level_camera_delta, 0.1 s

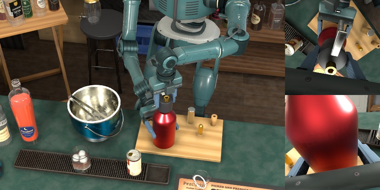R 73 1383 1218, 42 26 -87, -90 0 -44, 90. L 69 1228 1227, 0 100 1, 92 0 40, 55. Base. Camera 1467, -1 70 72, 100 1 0

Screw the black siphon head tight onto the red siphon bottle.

R500500500501500499494 L500501499500547501490 B500500500
